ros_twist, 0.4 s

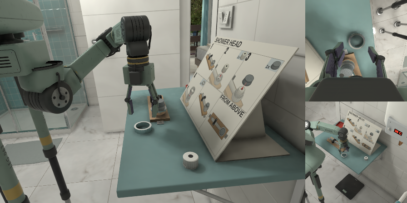R 527 -88 70, 0 0 -100, -93 37 0, 68. Camera 483 -644 327, 13 92 -38, 98 -17 -6

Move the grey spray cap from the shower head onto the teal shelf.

twist: {linear: {x: 0.119, y: 0.131, z: 0.053}, angular: {x: 0.00, y: 0.00, z: 0.00}}
gripper: {position: 0.068}
